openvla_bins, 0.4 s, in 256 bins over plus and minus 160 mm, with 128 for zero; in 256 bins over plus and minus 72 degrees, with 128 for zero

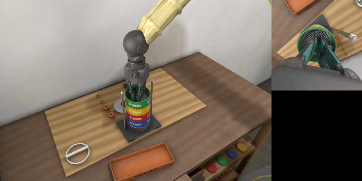R 8 20 821, 3 76 65, -91 -25 32, 10. Base. Camera 748, -3 -76 -65

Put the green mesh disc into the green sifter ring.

128 128 128 128 128 128 81 128 128 128
